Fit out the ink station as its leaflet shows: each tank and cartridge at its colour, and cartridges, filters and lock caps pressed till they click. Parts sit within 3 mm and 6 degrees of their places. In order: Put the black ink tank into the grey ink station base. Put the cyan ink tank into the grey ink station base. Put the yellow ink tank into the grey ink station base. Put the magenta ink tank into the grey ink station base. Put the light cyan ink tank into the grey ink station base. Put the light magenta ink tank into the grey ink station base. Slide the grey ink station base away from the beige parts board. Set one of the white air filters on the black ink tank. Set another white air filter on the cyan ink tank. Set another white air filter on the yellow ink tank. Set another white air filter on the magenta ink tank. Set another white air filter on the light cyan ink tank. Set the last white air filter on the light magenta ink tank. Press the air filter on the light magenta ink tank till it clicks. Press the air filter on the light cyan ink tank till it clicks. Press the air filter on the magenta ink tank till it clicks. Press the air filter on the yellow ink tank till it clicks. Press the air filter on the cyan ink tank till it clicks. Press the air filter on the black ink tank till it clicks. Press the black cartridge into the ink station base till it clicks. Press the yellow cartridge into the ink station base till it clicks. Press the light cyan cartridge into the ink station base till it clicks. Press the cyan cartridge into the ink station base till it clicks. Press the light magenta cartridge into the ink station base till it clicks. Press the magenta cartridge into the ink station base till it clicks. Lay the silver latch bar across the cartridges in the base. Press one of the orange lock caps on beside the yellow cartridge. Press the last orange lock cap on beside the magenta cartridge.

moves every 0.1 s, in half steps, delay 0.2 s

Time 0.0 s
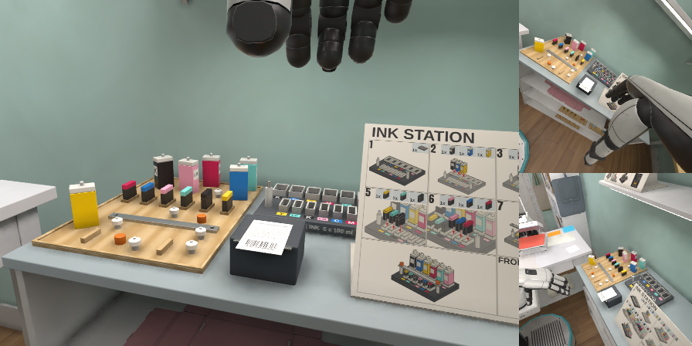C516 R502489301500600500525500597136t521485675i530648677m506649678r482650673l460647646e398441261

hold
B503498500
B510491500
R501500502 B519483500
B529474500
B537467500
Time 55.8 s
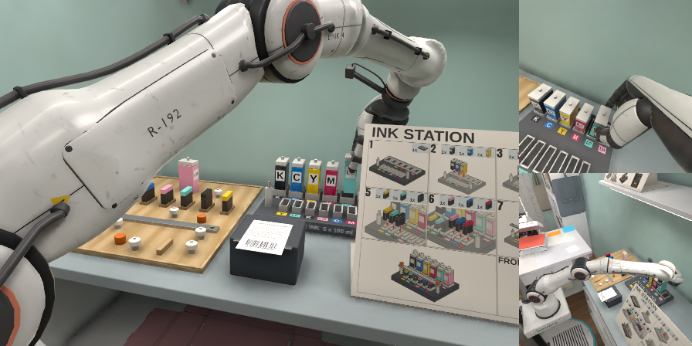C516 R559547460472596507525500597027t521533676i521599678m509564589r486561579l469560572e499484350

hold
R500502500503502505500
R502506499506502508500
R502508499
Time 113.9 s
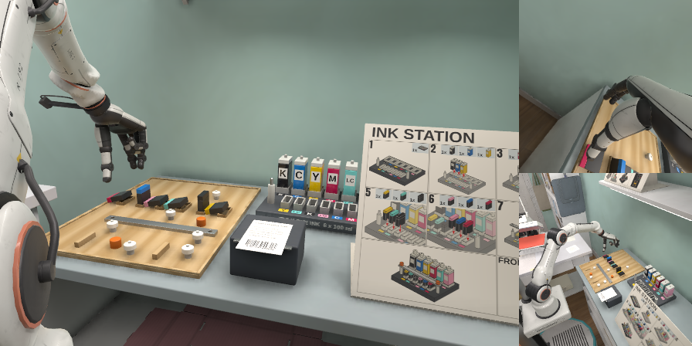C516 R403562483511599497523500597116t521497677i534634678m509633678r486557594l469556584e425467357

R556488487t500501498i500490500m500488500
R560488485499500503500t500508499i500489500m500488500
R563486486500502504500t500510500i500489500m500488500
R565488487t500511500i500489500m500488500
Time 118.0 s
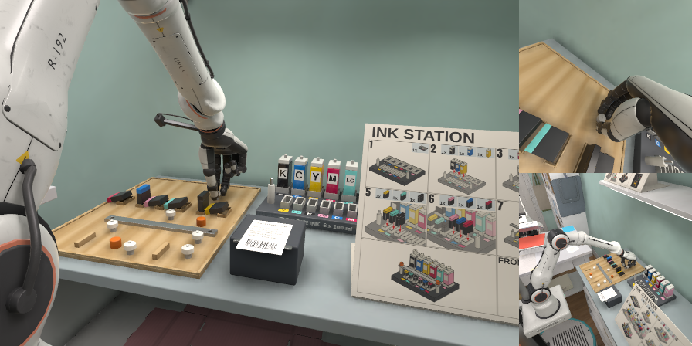C516 R470572470501600500524500597016t521546676i534586678m509582678r486557594l470555585e453458348

R519458502t501504499i500497499m500500499r500500499
R543442505500502500500t501507499i499496500m500500499r500500496l501501497
R567436508t500506499i499497500l501500496
R582434512500502500500r500500496l501501496
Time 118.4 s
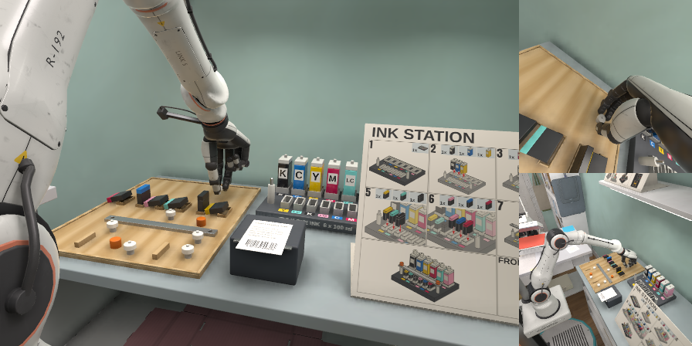C516 R475565471501600500525500597015t521547676i534585678m509580678r486557593l470556584e454456346

R588432514t500505499i499496499m500498499r500500496l500500496
R590430513500502500500t501506498r500500496
R586432510i500496498r500501496l500501497
R587432512501502497500t501507498i500495498m500497498r500501496l501501497
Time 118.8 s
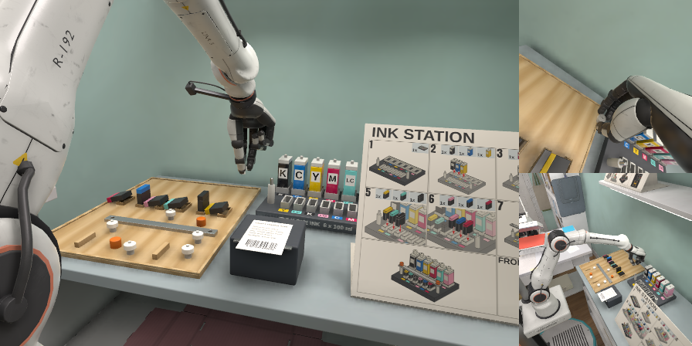C516 R493551474500600500526500597014t521547676i533585678m509580678r486557587l470556579e460458346

R582440512t501508498r500501496l501501497
R574456509500502500500r500501496l500501497
R564474506l500501497
R542496503t501508498r499501498
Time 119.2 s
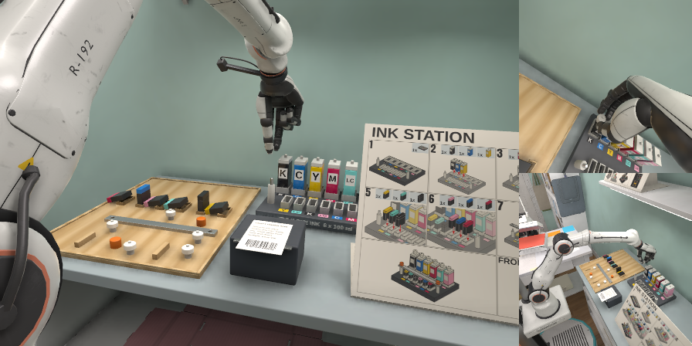C516 R511538477501600499527500596013t521548676i534584678m509580677r486558583l470558575e467461349

R523508502r499502498l500501498
R509508500
Rt501506499m500499500r500502499
Rt501505499i499496499
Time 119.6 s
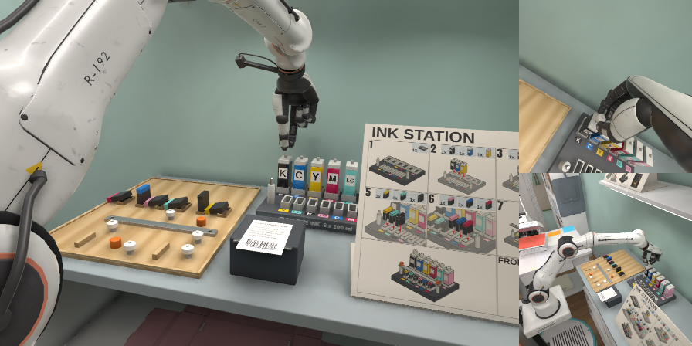C516 R517539477500600499527501596013t521548676i534584678m509579677r486560580l469559572e470464351

hold
Rl500500501
hold
hold
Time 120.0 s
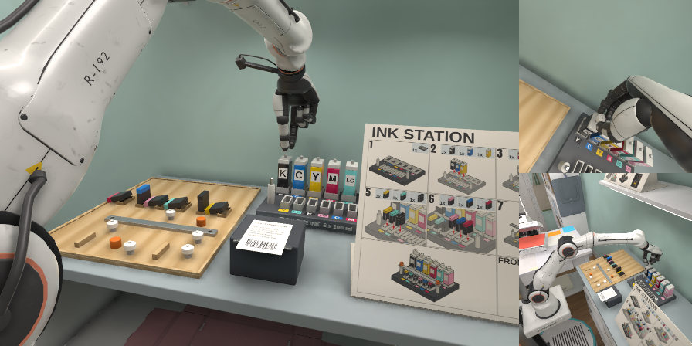C516 R517539477501600500527500596013t521548676i534585678m509580677r486561580l468559573e470464351

hold
hold
R499498498
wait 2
R504500498504500503500
R508502498507500505500
R507502496507500505500
R503504496
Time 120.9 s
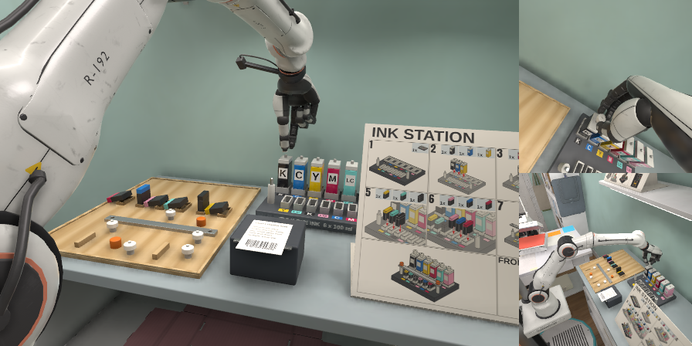C516 R518539478499600502527498596013t521548676i534585678m509580677r486561580l468559573e470464350

R501508497m500499500l501500500
R499510498i499495499
R499508498
R499506498
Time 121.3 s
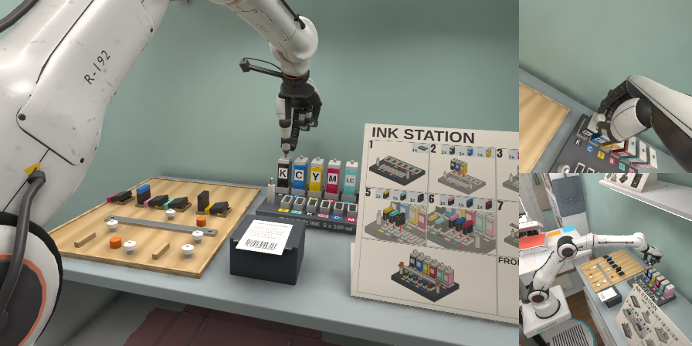C516 R518541478498600504527497596013t521548676i534585678m509580677r486561580l469559573e471464350

hold
hold
hold
R499502498t501504499i499496499
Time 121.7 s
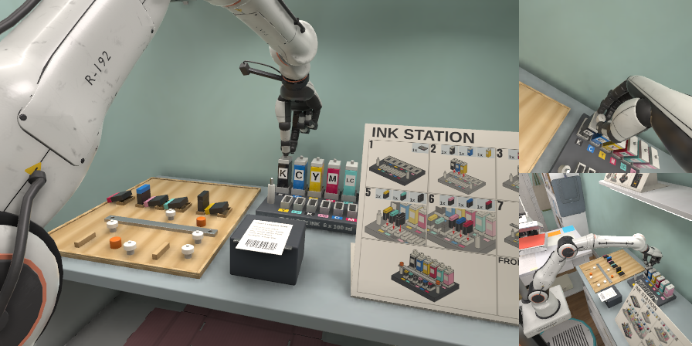C516 R518542478498600504527497596013t521548676i534584678m509580678r486561580l469559573e471464350

R499504498t500501500i500499500m500499500
Rt500499500i500501500m500501500
R498496496t500499500i500502500m500502500
R492474493500504500500t500498500i500502500m500503500
R479452486500508500500t500498500i500503500m500503500
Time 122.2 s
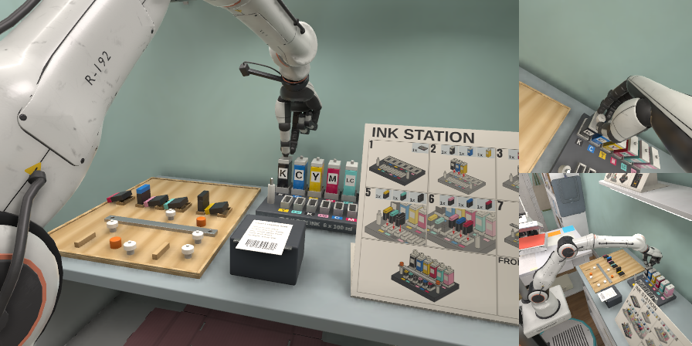C516 R518543478498600504527497596015t521546676i534585679m509580678r486561580l469559573e471464350

R458452474499514498500t500495500i500506500m500507500r500499502l500499502
R438474462499520498500t500491500i500509499m500513500r500498506l500500504
R425500455497524499500t501493500r500498505l501497507
R421520450497526499500i499504500r500498509l501499504
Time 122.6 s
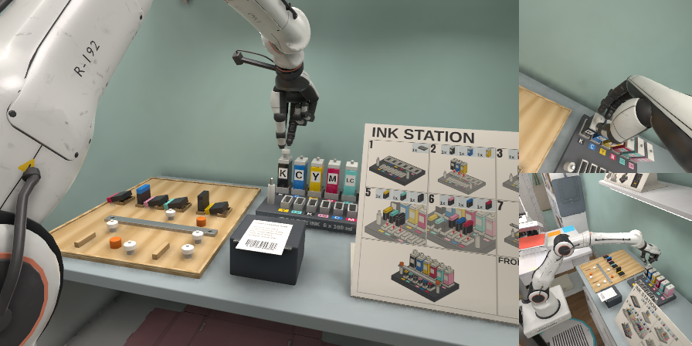C516 R512535474498600504535497594024t521543676i534590679m509586677r486560581l469559574e464457343

R418532450497526499500l501497505
R418534450496526497500r500499507l501498504
R416534450495528498500r500500503l501498504
R416536449496528500500r500500502
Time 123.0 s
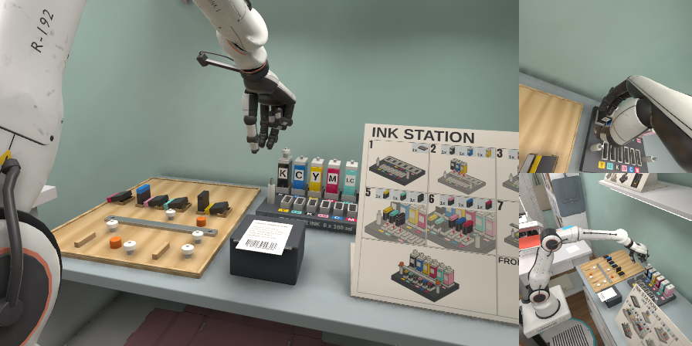C516 R495540464499600504553497585037t521537676i533596678m509595678r486557591l469556580e454449333

R415538447496528500500l500501502
R411540444496530500500
R409540445496530500500
R408540443496530500500
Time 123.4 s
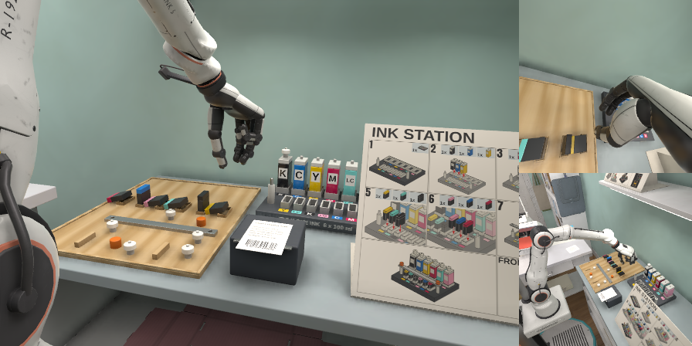C516 R477548453500600502570498571038t521537676i533596678m509595678r486557593l470555584e447447328

R414540445496528500500
R417542448494528501500
R430544455494524501500
R447542466496518502500
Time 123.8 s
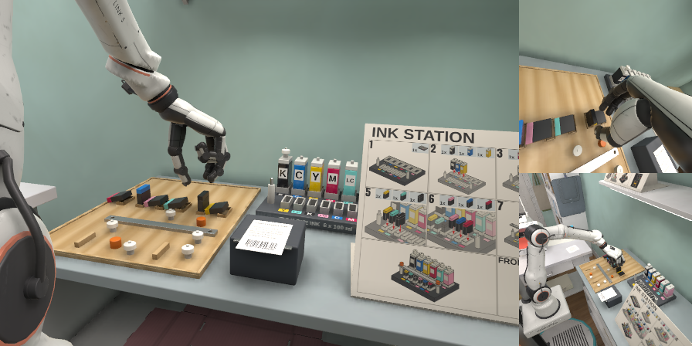C516 R458556441501600501584498554038t521537676i533596678m509595678r486557593l470556585e441446327

R469536478496510502500
R484528486496504502500
R495516494
hold
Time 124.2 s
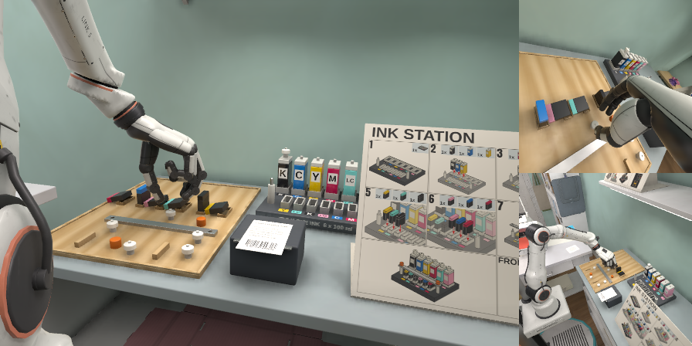C516 R448564435501600500590499544038t521537676i533596678m509595678r486557593l470556585e438448329

hold
hold
hold
hold
hold
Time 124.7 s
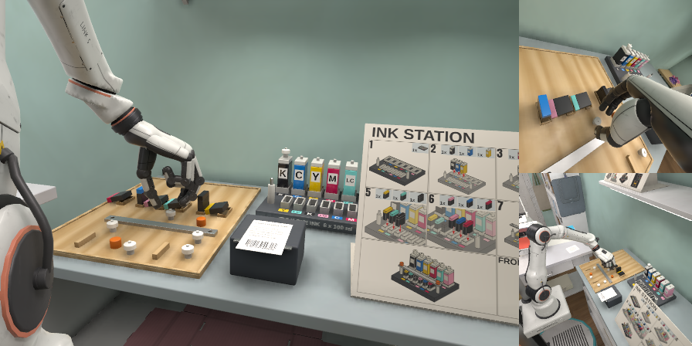C516 R447566435501600499590500543038t521537676i533596678m509595678r486557593l470556585e438448330

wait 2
R503512496500502500500t500504500i500494500m500495500
R502526495
R500532496t500504500i500494499
R501522497502500499500t500504500i500494499m500495500
R501512497i500495500
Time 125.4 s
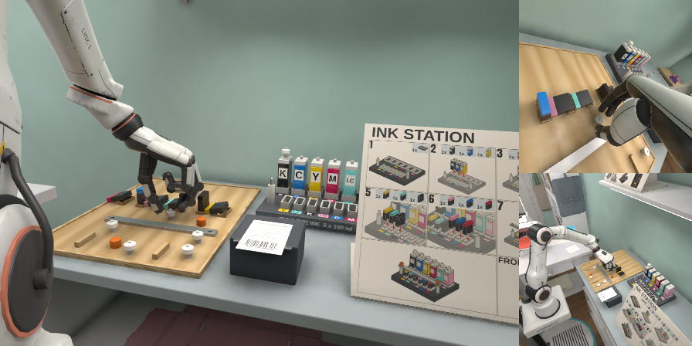C516 R447571434501600499591500543029t522541676i533590678m509591678r486557593l470556585e437449333

Rt500504500m500495500
Rt500504500i500496500m500495500
Rt500504500i500495500m500495500
Rt500501500i500498500m500495500
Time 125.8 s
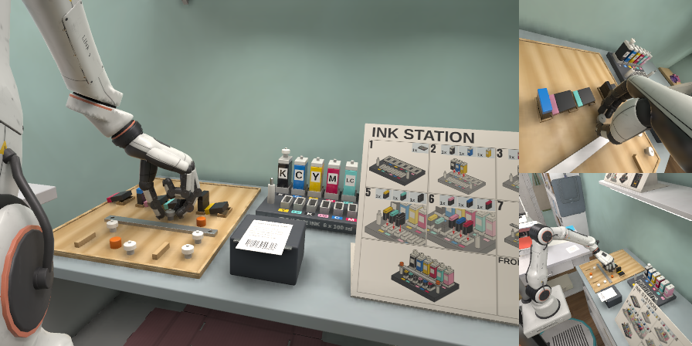C516 R447573434501600499590499543020t522544676i533585678m509586678r486557593l470556585e437449334

R502494499t500499500i500501500m500495500
R507476501500498500500m500495500
R514454506500496500500m500495500
R532438515500490500500t500505499i500497499m500500499
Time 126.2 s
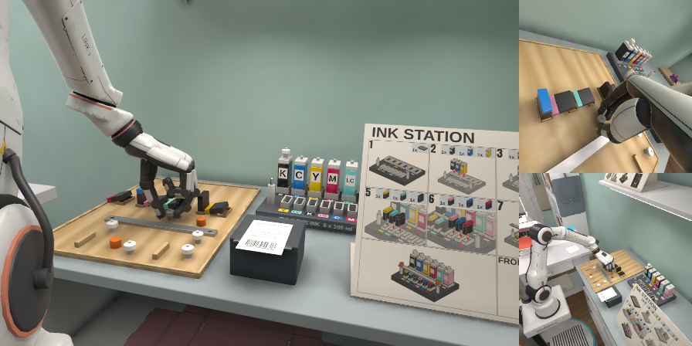C516 R447572435501600499590499543017t522544677i534584678m509580678r486557593l470556585e437449333

R554432526500484500500t500509498i499495499m499500499r500500496l501500497
R574438534500480500500t500508498
R584448538500476500500m500498499r500500496l501501496
R586458541501474502500t501506499m500497499r500500496l501501496
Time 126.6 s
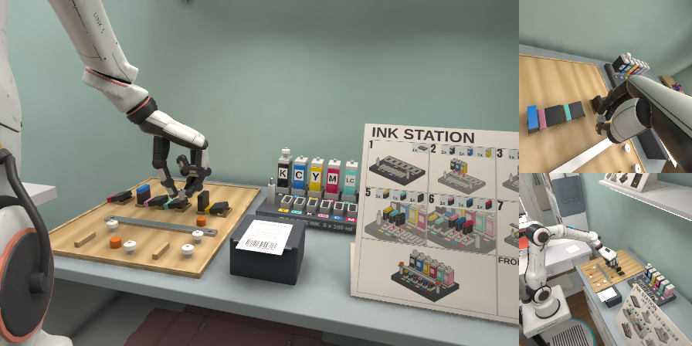C516 R458558440501600499585500553014t521546676i534583678m509580678r486557591l470556582e442447328

R589462542501474502500t501507498i499495498m500496498r500500496
R591464541502474499500t501508498r499501496l500501497
R588462541504474498500t501509498i499494498r499501496l500501497
R588462541504474500500r500501496l500501497
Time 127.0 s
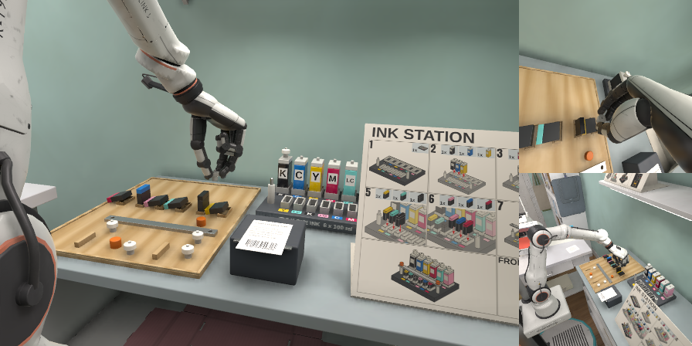C516 R478549450501600498572501569013t521546676i533583678m509579677r486557586l470557578e448447329

R592462543503474501500r500501496l500501497
R591464541502476499500r500501497l500501497
R585466540502476499500
R585466540504476500500r499502498l500501498
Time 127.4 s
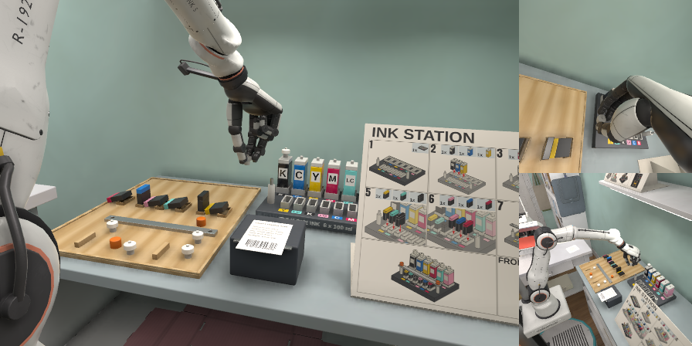C516 R497541459501600498557502582013t521547676i533583678m509579677r486559581l469559574e455450334

R588466541504476500500
R585474540503476501500
R583482539503476501500
R571502534503478501500
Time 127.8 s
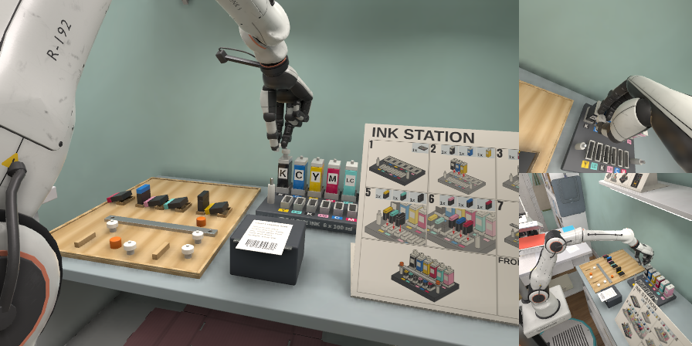C516 R515535468501600498541501591013t521547676i533583678m509579677r485560580l469560572e465457343

R554518526504484500500
R533526517504490500500
R517520507502496499500
R505512502
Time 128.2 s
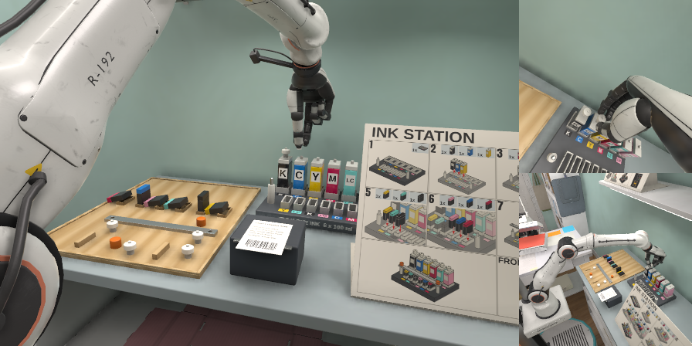C516 R528537474501600499528501596013t521547676i533583678m509579677r485560580l469560572e474465350

Rt501508498i499495499m500498499r500501499
Rt501506498i500496499r500501500
hold
Rl501499501
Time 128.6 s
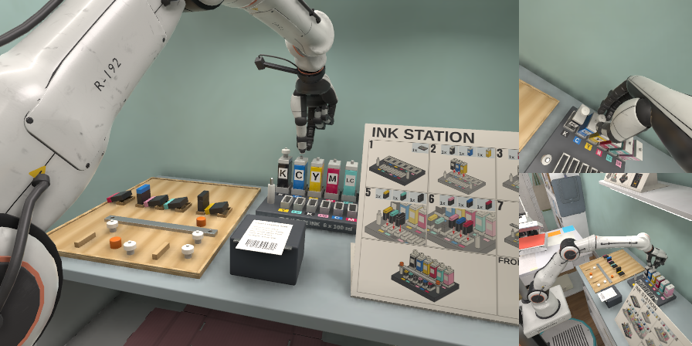C516 R529539474501600499528501596013t521547676i534583678m509579677r486561579l469560572e474466351

hold
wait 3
R496496497
hold
hold
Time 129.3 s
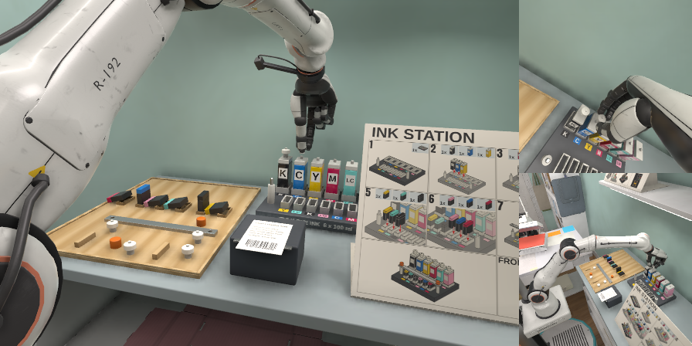C516 R528539475501600499528500596013t521546676i534583678m509579677r486561580l469559573e474466351

hold
R502502499505500504500
R506504499509500509500
R505504497508500507500
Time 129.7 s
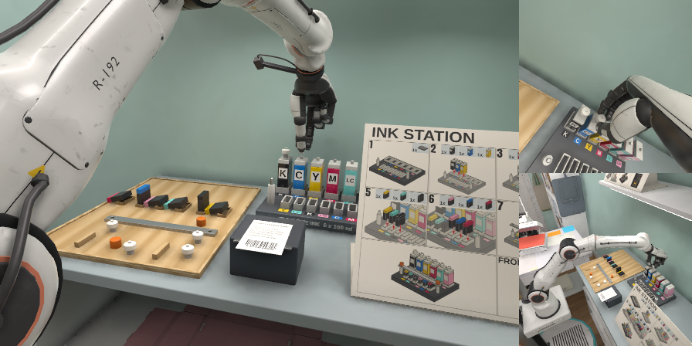C516 R528539474501600499528500596013t521546676i534583678m509579677r486561580l469559573e474466351

R501504497t501508498i498495498
R499506498t501507498
R501510497t501506499m500499500
R501510497
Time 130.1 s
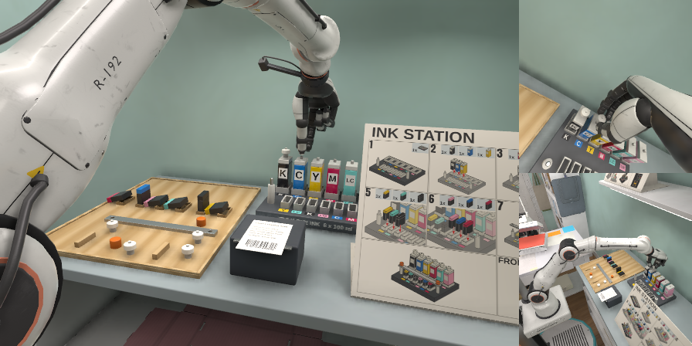C516 R529540475497600504528497596013t521546676i534583678m509579677r486561580l469559573e475466350

R499506498
hold
hold
R499498498
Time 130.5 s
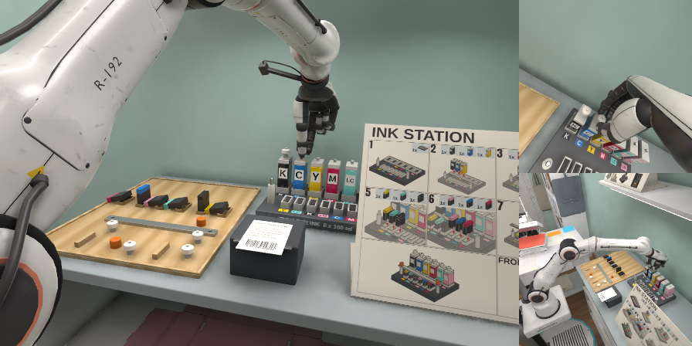C516 R529542475497600504528497596014t521546677i533583678m509579678r486561580l469559573e475466350

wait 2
R499500498t501503499i500498499
R499502498t500499500i500499500m500499500
Ri500501500m500501500
R498496496t500499500i500502500m500502500
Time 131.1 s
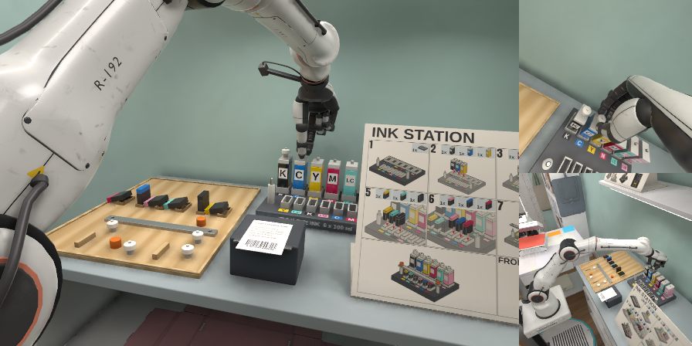C516 R529543475497600504528497596015t521545677i534583678m509579678r486561580l469559573e476466350

R494474492500498500500t500498500i500503500m500504500
R487452484500494500500t500497500i500503500m500504500
R476452465499490498500t500492500i500508500m500513500r500499502l500499502
R462470447499484498500i500509500m500513500r501495505l501497508
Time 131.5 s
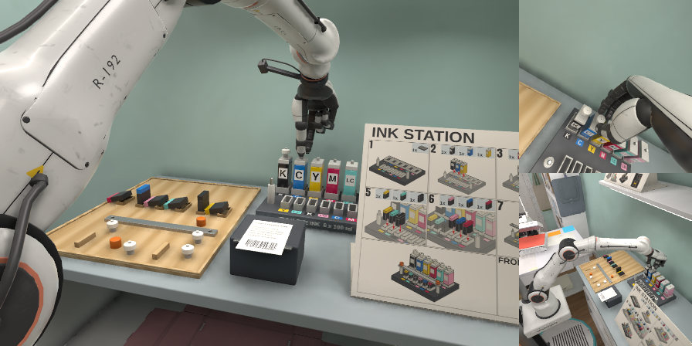C516 R527538474497600504526497596020t521543677i533586678m509582678r486561580l469559573e475464348

R450496433500480500500t501496500r500497509l500499506
R442516422498476501500i500504500r500499505l500499503
R439530419496474500500r500500503l500500502
R439532419496474500500r500500503l501500502
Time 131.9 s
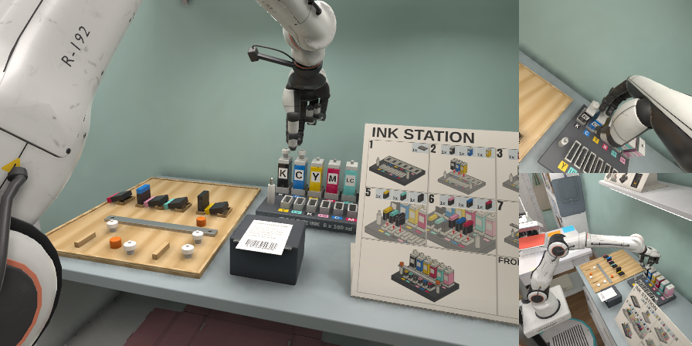C516 R517536460498600504512496599037t521537677i533595678m509595678r486557588l469557579e468454337

R439532419496474502500
R440532418496474502500r500500503l501500502
R440534416496474502500r500500503l500500502
R438534417496474502500r500500503
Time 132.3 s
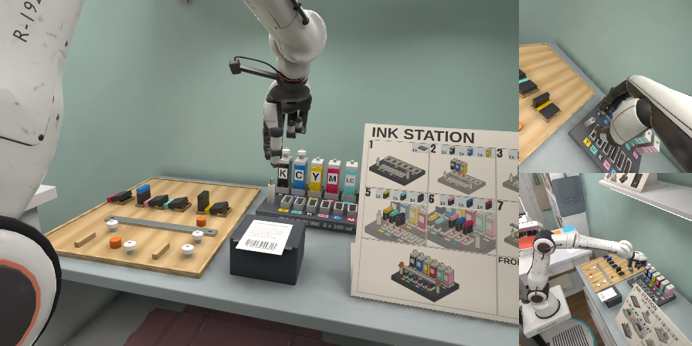C516 R504543443499600503493497600037t522537677i533596678m509595678r486557591l469557581e462447325

R440532421496474502500l500499502
R440534418496474500500
R440534418497474499500l501499501
R440534418498476501500
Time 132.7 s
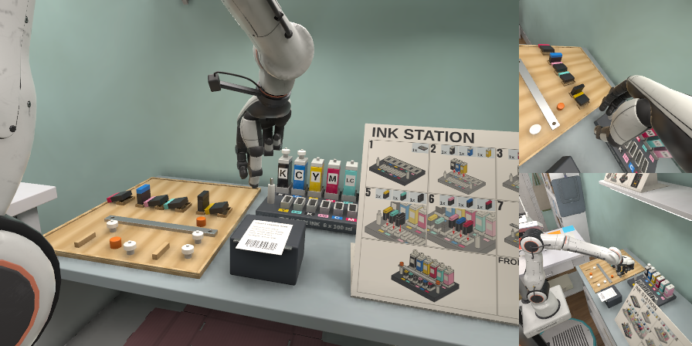C516 R493549428499600502476498597038t522537677i533596678m509595678r486557594l469556584e457444317

R438534417496476502500
R439534419496474500500
R440532423496474500500
R445530427496476502500
